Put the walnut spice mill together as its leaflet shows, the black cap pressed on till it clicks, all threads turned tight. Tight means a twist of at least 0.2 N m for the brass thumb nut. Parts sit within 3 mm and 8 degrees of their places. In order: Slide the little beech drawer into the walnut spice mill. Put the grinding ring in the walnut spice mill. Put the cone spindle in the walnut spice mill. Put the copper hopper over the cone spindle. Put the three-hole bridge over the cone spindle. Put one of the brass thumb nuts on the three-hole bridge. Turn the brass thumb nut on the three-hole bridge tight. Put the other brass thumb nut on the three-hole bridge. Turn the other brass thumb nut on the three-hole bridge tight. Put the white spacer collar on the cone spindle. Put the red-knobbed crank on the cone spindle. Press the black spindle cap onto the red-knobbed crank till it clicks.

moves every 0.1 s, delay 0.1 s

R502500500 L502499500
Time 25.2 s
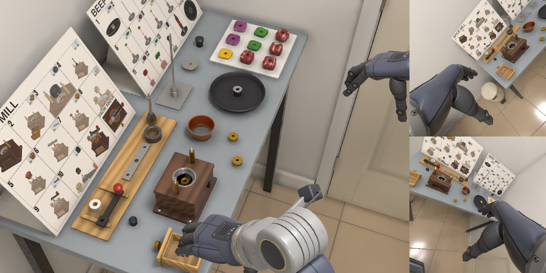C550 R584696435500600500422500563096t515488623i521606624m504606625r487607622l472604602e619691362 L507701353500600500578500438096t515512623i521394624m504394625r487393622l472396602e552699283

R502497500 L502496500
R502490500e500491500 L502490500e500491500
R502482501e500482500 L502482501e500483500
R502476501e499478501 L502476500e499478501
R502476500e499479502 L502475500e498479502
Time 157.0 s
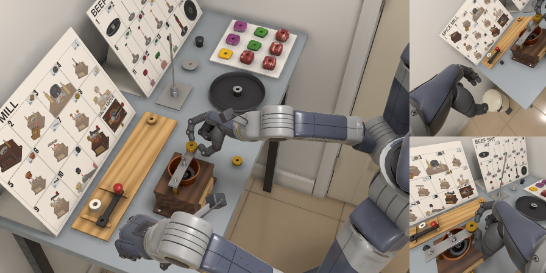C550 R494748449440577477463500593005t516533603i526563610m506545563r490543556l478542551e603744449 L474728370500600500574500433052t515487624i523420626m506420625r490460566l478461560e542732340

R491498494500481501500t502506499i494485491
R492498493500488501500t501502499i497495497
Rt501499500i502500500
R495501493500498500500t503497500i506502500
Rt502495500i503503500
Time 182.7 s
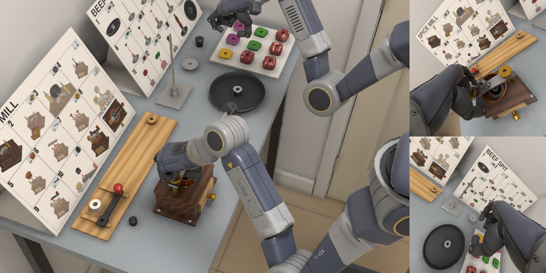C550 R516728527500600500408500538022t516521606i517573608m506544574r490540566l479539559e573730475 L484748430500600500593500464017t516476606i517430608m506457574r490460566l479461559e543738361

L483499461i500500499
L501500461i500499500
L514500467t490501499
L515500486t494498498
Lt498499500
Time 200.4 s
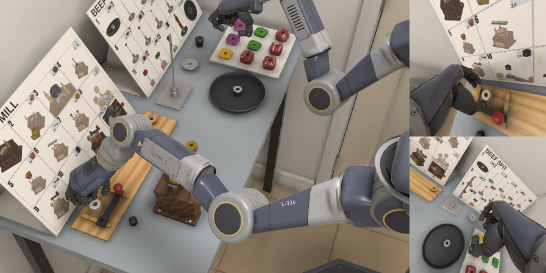C550 R517728527500600500408500538022t516521606i517573608m506544574r490540566l479539559e573731475 L433766427500600500595500531039t515480625i523426625m506426625r490460566l479461560e517712380

L502518500
L502515500
L502509499
hold
hold
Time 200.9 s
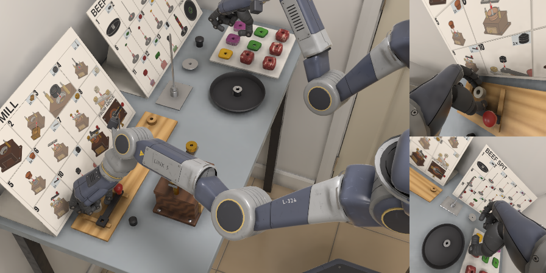C550 R517728527500600500408500538022t516521606i517573608m506544574r490540566l479539559e573731475 L433775427500600500595500531039t515480625i523426625m506426625r490460566l479461560e518713382

Lt500494500i500503500m500504500
Lt500488500i500511500m500512500
Li500511500m500512500
Lt500494500i500505500m500506500
Lt500498499
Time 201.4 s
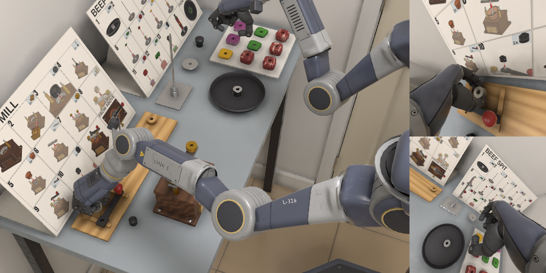C550 R517728527500600500408500538022t516521606i517573608m506544574r490540566l479539559e573731475 L433775427500600500595500531022t515472625i524435625m506435626r490460566l479461560e518713382

L501499499t501491497i500502499m500505498r500500499l500500499
Lt501484495i499506498m500508496r500500497l501500497
Lt502481494i499508498m499510496
Lr500500497l501499497
Lr500500497l501500497
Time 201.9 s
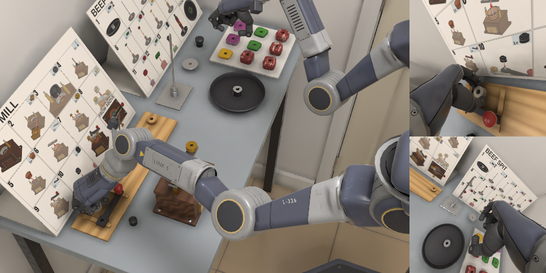C550 R517728527500600500408500538022t516521606i517573608m506544574r490540566l479539559e573731475 L433775427500600500595500531020t515470624i524436625m506435626r490460563l479461557e518713382

Lt501483495m500510496r500500497l500500498
Lr500500497l500500498
hold
L501497499r500499497l500499498
L501489499
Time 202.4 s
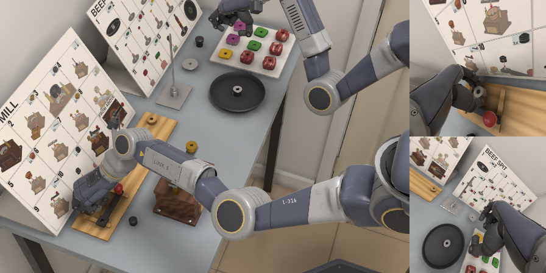C550 R517728527500600500408500538022t516521606i517573608m506544574r490540566l479539559e573731475 L433775427500600500595500531020t516470624i524436625m506435626r490460559l479460554e518713382

L502479499
L506470500500501500500t500483495r499499499l500499498e495496490
L511463501500504500500
L521461503500509500500
L532464505500514500500r500499499l500499500
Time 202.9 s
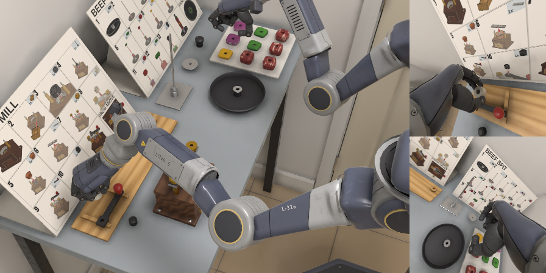C550 R517728527500600500408500538022t516521606i517573608m506544574r490540566l479539559e573731475 L436760428499600501596500526020t515470624i524436625m506435626r490458557l478459551e517713377

L538469506499517500500
L540474506499518499500
L541477507500519499500
L541477507500519499500e506507485
L541477507500519499500e504504488
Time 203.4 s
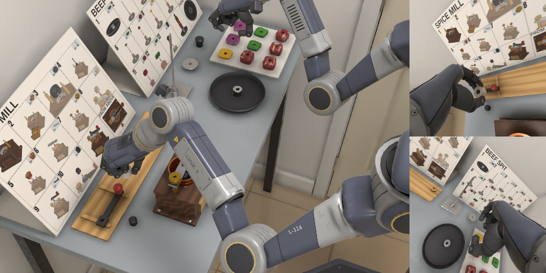C550 R517728527500600500408500538022t516521606i517573608m506544574r490540566l479539559e573731475 L457745431499600501600501493020t515470624i524436625m506435626r490458556l478458551e521721366

L541478507500519499500e503503491
L541478507499518499500
L540479507499518499500
L538484507500517499500
L533490506500515499500
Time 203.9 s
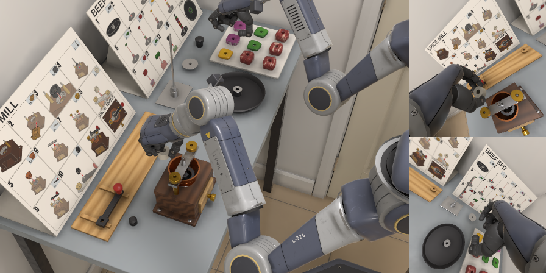C550 R517728527500600500408500538022t516521606i517573608m506544574r490540566l479539559e573731475 L479733435500600500592501460020t515470624i524436625m506435626r490458556l478458551e523723361

L523501503500511499500
L512510501500506500500
L506509501
hold
hold
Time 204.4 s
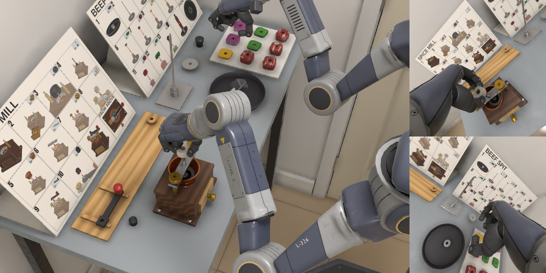C550 R517728527500600500408500538022t516521606i517573608m506544574r490540566l479539559e573731475 L488734436500600500585500448020t515470624i524436625m506435626r490458556l478458551e527726359

hold
L501500499501500500500
L501502498502500500500
L500503498502500501500
L500503499
L501504499
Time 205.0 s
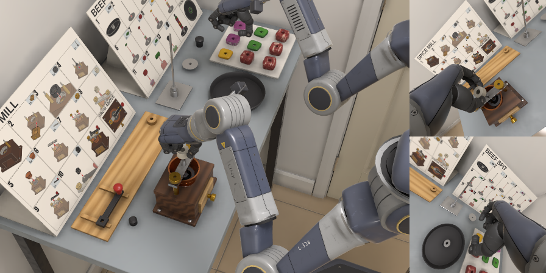C550 R517728527500600500408500538022t516521606i517573608m506544574r490540566l479539559e573731475 L487735436499600502585502448020t515470624i524436625m506435626r490458556l478458551e528727358

L501505500
L501505500
L501504499i498508497r500499499
L501504499
L501504500
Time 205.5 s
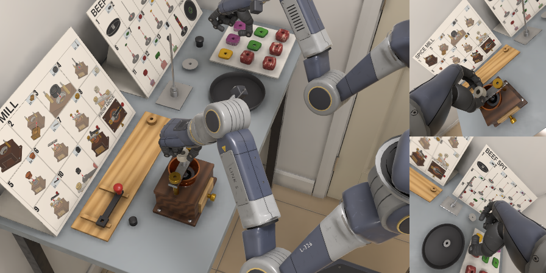C550 R517728527500600500408500538022t516521606i517573608m506544574r490540566l479539559e573731475 L487738436499600502585502448020t515470624i523436625m506435626r490457556l478458551e530729357

L501504500
L501504499
L501504499
L501504499
L501505499e500499497
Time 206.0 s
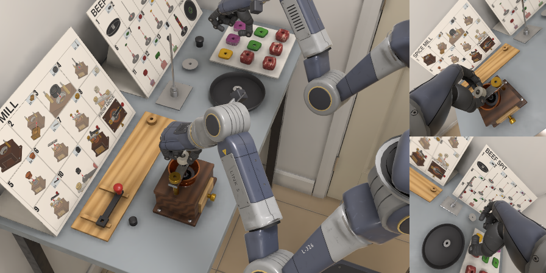C550 R517728527500600500408500538022t516521606i517573608m506544574r490540566l479539559e573731475 L487741436499600502585502448020t515470624i523436625m506435626r490457556l478458551e532730357

L501505500
L501504500
L502504500
L502504499
L501504499
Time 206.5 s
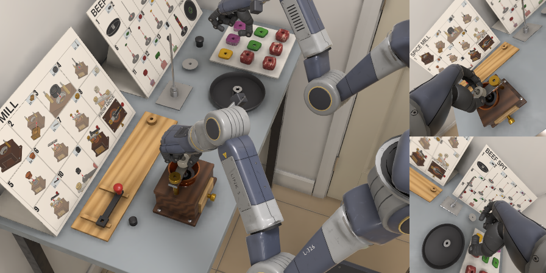C550 R517728527500600500408500538022t516521606i517573608m506544574r490540566l479539559e573730475 L488744436499600502585502448020t515470624i523436625m506435626r490457556l478458551e533731356

L501503500
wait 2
Lt501491498i500504499m500505498
Lt501500500i500501500m500501500
Lt500501500i500498500m500499500
Lt500502500i500497500m500497500
L501500499t500503500i500496500m500496500
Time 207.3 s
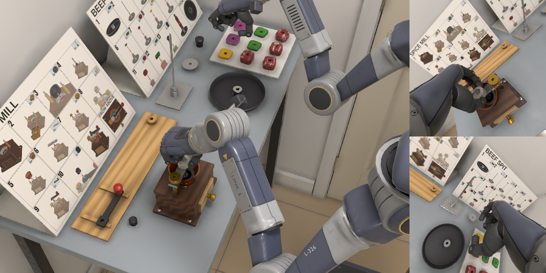C550 R517728527500600500408500538022t516521606i517573608m506544574r490540566l479539559e573730475 L488745436499600502585502448023t515473625i523435625m506434626r490457556l478458551e534731356

Lt500505500i500495500m500495500r500501502l500501501
Li500497501r500504503l501502505
Lt500502500r500501505l500501503
Lr500501503l501502503
Lr500499505l501502503
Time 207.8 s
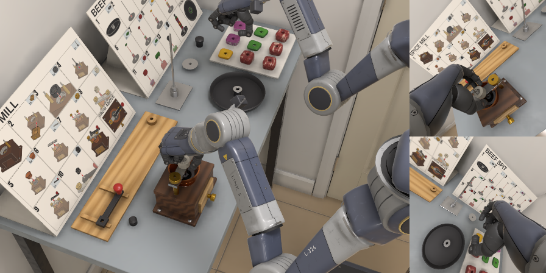C550 R517728527500600500408500538022t516521606i517573608m506544574r490540566l479539559e573730475 L488745436499600502585502448033t515477625i523430626m506429626r490459560l478460555e534731356

Lm500501500
Lr500499503l500500502
Lr500500502l500500502
hold
Ll500500501
L501495500t501496499i500503499m500502499r500501501
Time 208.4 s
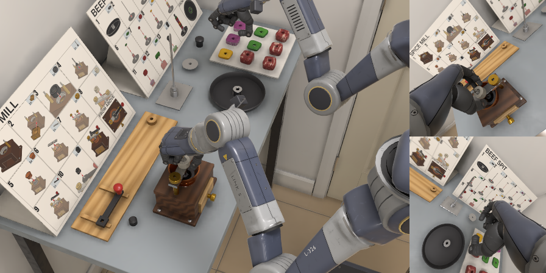C550 R517728527500600500408500538022t516521606i517573608m506544574r490540566l479539559e573730475 L488745436499600502585502448033t515477625i523430626m506429626r490459565l479462559e534731356

L501486500t501491498i500506498m500505498r500501499l500499499
L499475499t501496499i500502499m500502499r500501501l500499500
L496465498t500493499i500503500m500503500r500500499l501499499
L485471495500498500500t501489497i499505499m500505498r500500497l501500497
L470492491500497500500t501487497i499507499m500506498l501500497
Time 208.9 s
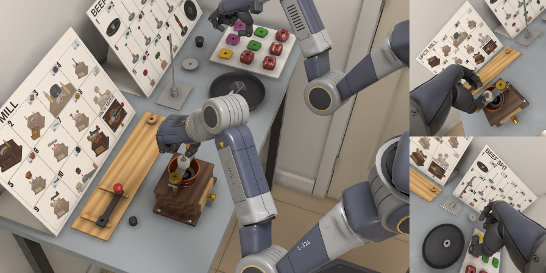C550 R517728527500600500408500538022t516521606i517573608m506544574r490540566l479539559e573730475 L486733436499600503585502448020t515469623i523435625m506434624r490460565l479460558e528727358

L461511488500496501500t499507502i501497501m500498501r500500502l500500502
L460522488500496501500r500500502l500500502e500499493
L462527488500496501500r500500502e500499494
L463528488500496502500r500500501l500500501
L463529489500496502500
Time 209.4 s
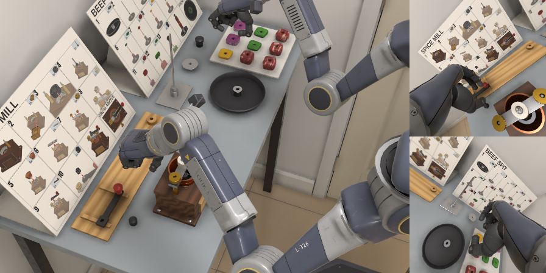C550 R517728527500600500408500538022t516521606i517573608m506544574r490540566l479539559e573730475 L464742430498600502589502454025t515473624i524433625m506433625r490460565l479461558e525724356

L463529489500496501500
L466528490500496501500
L470527492500497502500
L478524493500498502500
L488520496
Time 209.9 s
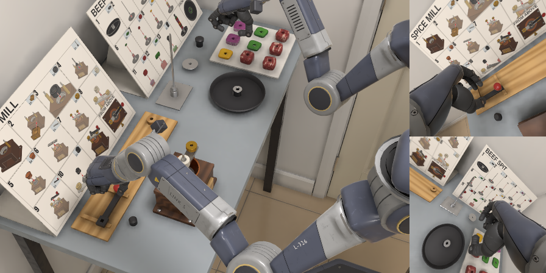C550 R517728527500600500408500538022t516521606i517573608m506544574r490540566l479539559e574730475 L445757425497600501592503460025t515473624i524433625m506433625r490460566l479461559e524723357

L495514498500499501500
L499506499
hold
hold
L502508500501500501500
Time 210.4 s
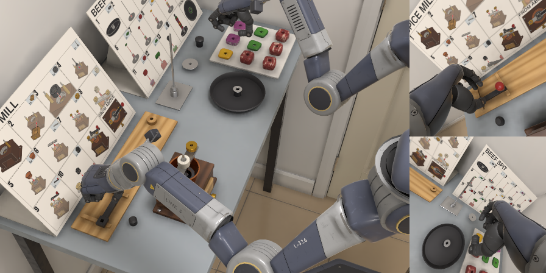C550 R517728527500600500408500538022t516521606i517573608m506544574r490540566l479539559e574730475 L442762424496600501592504461025t515473624i524433625m506433625r490460566l479461559e524723358

L502517499
L502519499
L502518500
L502517500e501501501
L501515500
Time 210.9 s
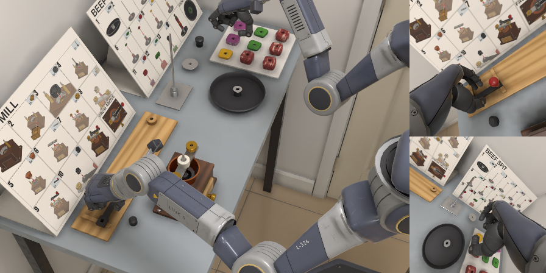C550 R517728527500600500408500538022t516521606i517573608m506544574r490540566l479539559e573730475 L443771424496600502592505461025t515473624i524433625m506433625r490460566l479461559e527726359

L500508499
hold
hold
L502499500t500495500i500504500m500503500
Lt500494500i500505500m500504500
Lt500494500i500505500m500504500
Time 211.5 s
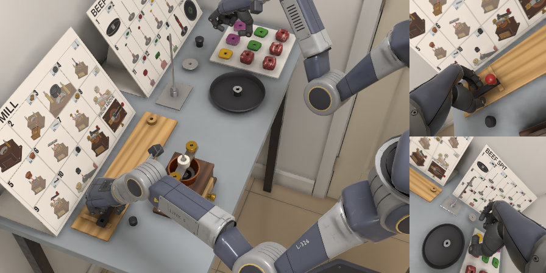C550 R517728527500600500408500538022t516521606i517573608m506544574r490540566l479539559e573730475 L443775424496600502592505462021t515471625i524435625m506435625r490460566l479461559e527726359

Lt500495500i500505500m500504500
Lt500495500i500505500m500504500
Lt500495500i500506500m500504500
Lt500500499i499500499m500502500
Lt501494498i499503498m500501499
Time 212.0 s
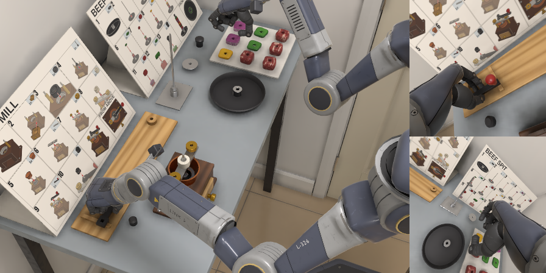C550 R517728527500600500408500538022t516521606i517573608m506544574r490540566l479539559e573730475 L443775424496600502592505462011t515466625i525441626m506440625r490460566l479461559e527726359

Lt501489496i499505498m500503498r500499498l500500498
Lt502486496i499507498m500504498r500500497
Lt501488496l501500497
Lm500505498r500500497
Lr500500497l501499498
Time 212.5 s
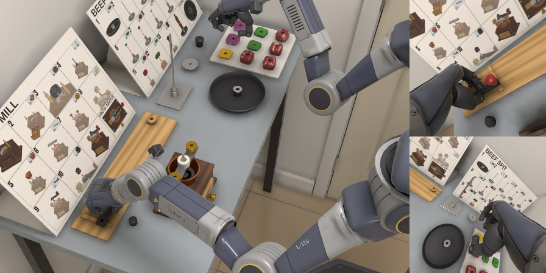C550 R517728527500600500408500538022t516521606i517573608m506544574r490540566l479539559e573730475 L443775424496600502592505462010t515465624i524441625m506440625r490460563l479461557e527726359

Lr500500497l500500498
hold
L501498499r500500497l500500498
L501491500
L502482500t502489497l500499498
L507474502r499499498l500499498
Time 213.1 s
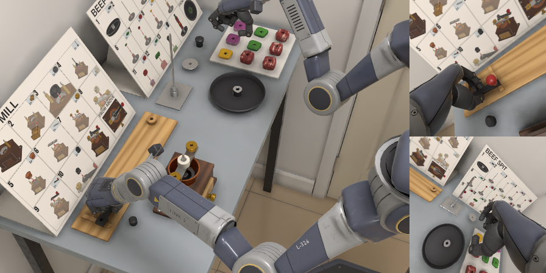C550 R517728527500600500408500538022t516521606i517573608m506544574r490540566l479539559e573730475 L443773424496600502592505461010t514465624i524441625m507440625r491460558l479460553e527726359

L513468504500501500500
L522466508500502500500
L529466512501502500500r500498499l500499499e500500497
L534467513501502499500
L535468513500503499500
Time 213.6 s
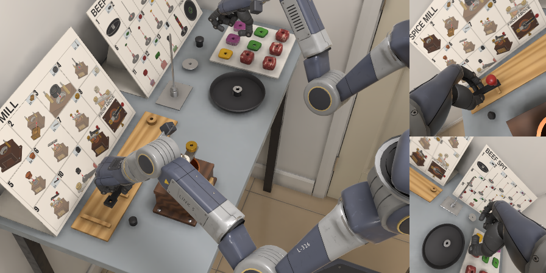C550 R517728527500600500408500538022t516521606i517573608m506544574r490540566l479539559e573731475 L452757428495600503591506460010t515465624i524441625m507440625r490459556l478459551e527726357

L536468514500503499500
L536468515500503499500
L536468515500503499500
L536470515500503499500
L537475515500503499500e492493508
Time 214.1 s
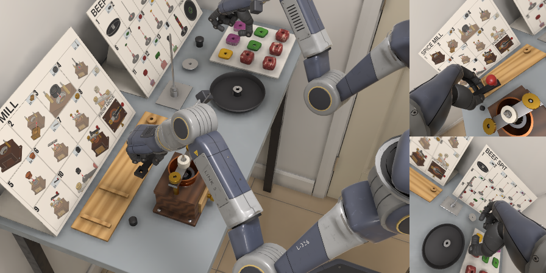C550 R517728527500600500408500538022t516521606i517573608m506544574r490540566l479539559e573731475 L471739436496600504589505455010t515465624i524441625m507440625r490458556l478458551e527726359

L539481515501503499500
L535491514501503499500
L529501512
L519509507500502500500
L511512503
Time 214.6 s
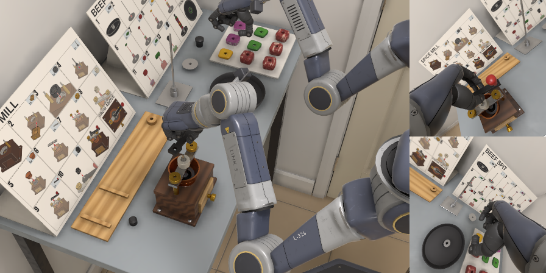C550 R517728527500600500408500538022t516521606i517573608m506544574r490540566l479539559e573730475 L490731443497600505587505451010t515465624i524441625m507440625r490458556l478458551e526725363

L505509501
L502503500500500499500
hold
hold
L500500499500499500500
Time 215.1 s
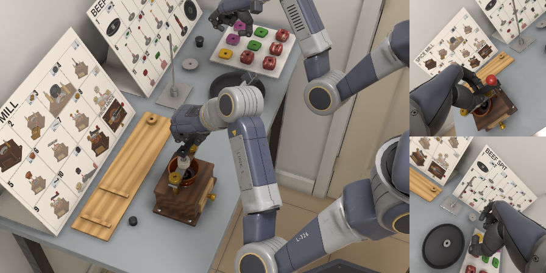C550 R517728527500600500408500538022t516521606i517573608m506544574r490540566l479539559e573730475 L493735444498600505586505450010t515465624i524441625m507440625r490458556l478458551e528728363

L500501499500497501500
L500502499500497501500
L501503499
L501504499
L500504499
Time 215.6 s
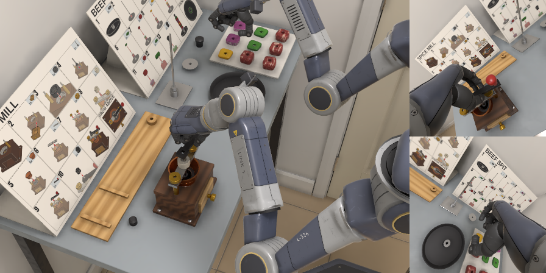C550 R517728527500600500408500538022t516521606i517573608m506544574r490540566l479539559e573730475 L492736444497600505588505452010t515465624i524441625m507440625r490458556l478458551e529728363

L500504500
L501505500
L501505499
L501504499
L501504499
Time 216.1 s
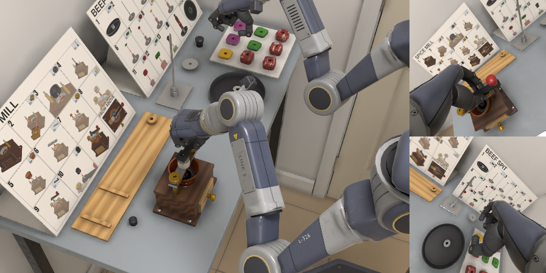C550 R517728527500600500408500538022t516521606i517573608m506544574r490540566l479539559e573730475 L492739444497600505588505452010t515465624i524441625m507440625r490458556l478458551e531730363

L501504499
L501503500
hold
hold
L501499499500497500500
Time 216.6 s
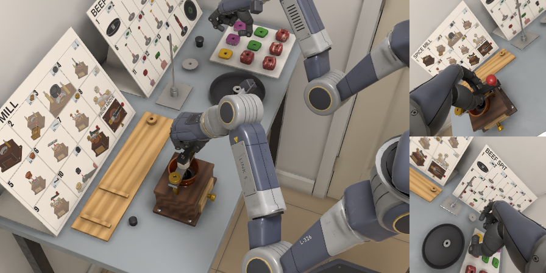C550 R517728527500600500408500538022t516521606i517573608m506544574r490540566l479539559e573730475 L492741444497600505588505452010t515465624i524441625m507440625r490458556l478458551e532730362

L500499500500495500500
L498499501500493500500
L497499501500492500500i499505499m499505498
L498499500500493500500e495496504
L499499500500495501500t501491498i499504499m500504499
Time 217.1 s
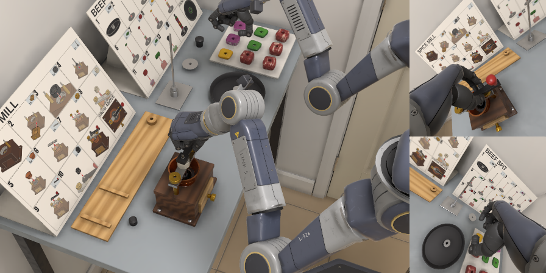C550 R517728527500600500408500538022t516521606i517573608m506544574r490540566l479539559e573730475 L491741445497600504592505462010t515465624i524441625m506440625r490458556l478458551e531730365

Lt500497499i500502499m500501499
L501499499500499500500t500501500i500500499m500499500
Lt500502500i500498500m500498500
Lt500503500i500497500m500496500
Lt500504500i500496500m500496500
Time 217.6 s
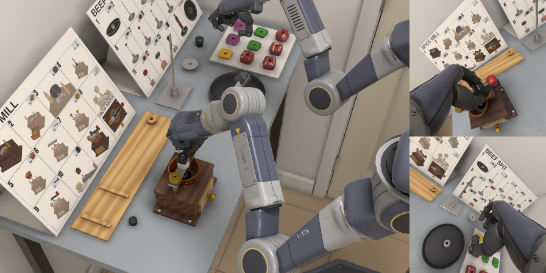C550 R517728527500600500408500538022t516521606i517573608m506544574r490540566l479539559e573730475 L491741445496600504594505466013t515467625i524439625m506439625r490458556l478458551e530729366

Lm500498500r500501502l500501501
Lr500501504l500502504
Ll500501503
Lr500501506l501501505
hold
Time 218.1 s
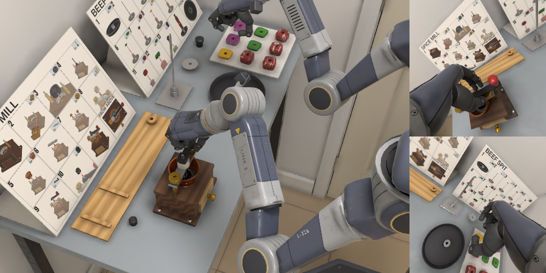C550 R517728527500600500408500538022t516521606i517573608m506544574r490540566l479539559e573730475 L491741445496600504594505466020t515471625i524435625m506435625r490459559l478460554e530729366

Lr500501505l500500503
Lr500500502l500500502
L501498499t500504500i499496500m500496500r500500502l500500502
L501491499t500505500i499495500m500495500
L499482498i500496500
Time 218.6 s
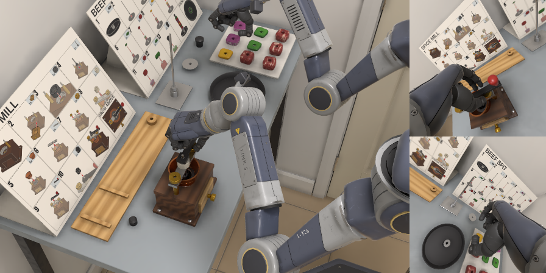C550 R517728527500600500408500538022t516521606i517573608m506544574r490540566l479539559e573730475 L491741445496600504594505466022t515472625i524434625m506435625r490460565l478460558e530729366

L492475493500502500500l501501501
L484473486499503500500
L474485477499505499500
L467501471499506498500
L466514469499506499500e503501476
